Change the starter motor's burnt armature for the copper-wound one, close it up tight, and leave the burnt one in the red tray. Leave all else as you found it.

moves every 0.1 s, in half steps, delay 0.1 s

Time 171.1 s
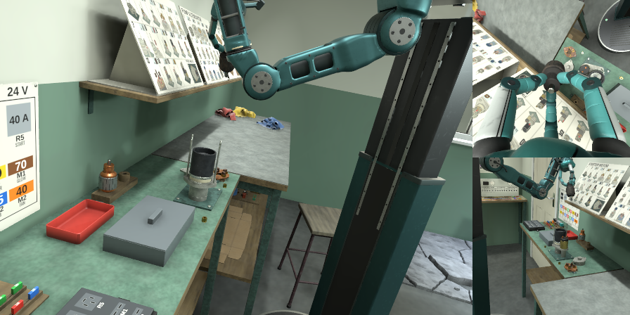C517 R489492505512583554482555419020t500483651i517510652m484509651e514510460

Rm545476453 B524501538
Rm545476453 B533502552
R490500487m545476453 B539502563
R495498487503498499500i453474451m545476453 B544503568
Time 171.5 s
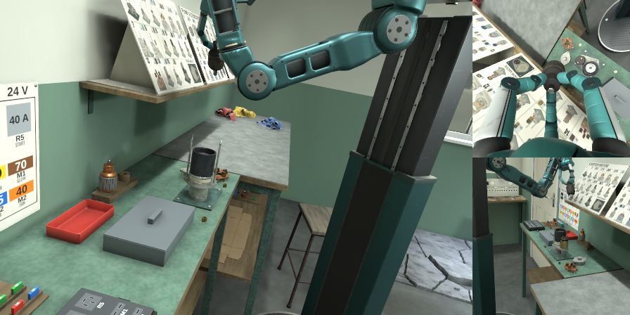C517 R479492490506584555490555417020t500483651i517510652m484509651e507510447

Ri453474451m545476453 B546503572
Ri453474451m545476453 B547503572
Ri453474451m545477453 B544503568
Ri453474451m545477453 B539503562
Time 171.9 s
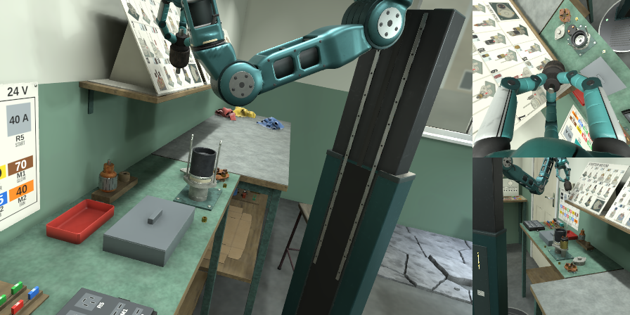C517 R459492452494583555508556417020t500483651i517510652m484509651e497510417

Ri453474451m545477453 B533502551
Ri453474451m545477454 B525501536
R506494507i453474451m545477454 B515501521
Ri453474451m545477454
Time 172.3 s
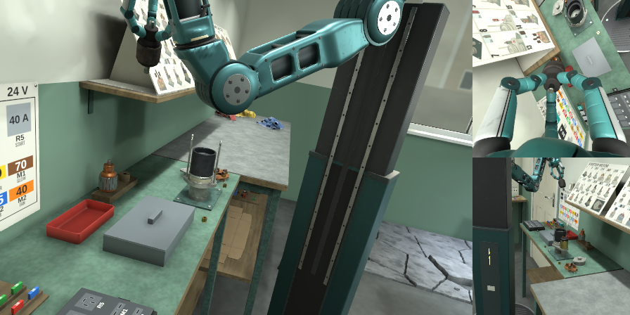C517 R450492420485583554522556420020t500483651i517510652m484509651e494510392

R505492513500502500500i453474451m545477454
Ri453474451m545477454
Ri453474451m545477454
R501498494i453474451m545477454
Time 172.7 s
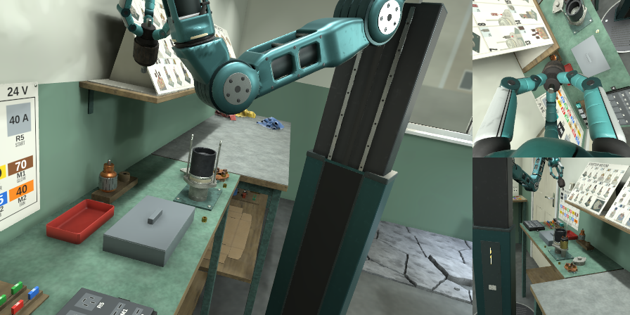C517 R451492421486583554522555420020t500483651i517510652m484509651e493510392

Ri453474451m545477454
Ri453474451m545477454
Ri453474451m545477454
Ri453474451m545477454
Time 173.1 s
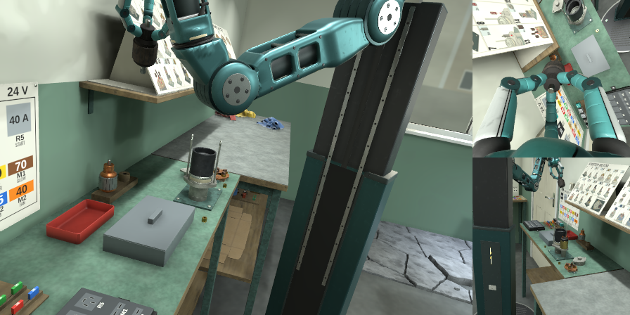C517 R450492420486583554522556420020t500483651i517510652m484509651e493510392

R504494502i453474451m545477454
R501496498i453474451m545477454
R502504496t501537472i453474451m545477454e498504499
R501514498i453474451m545477454e498514499
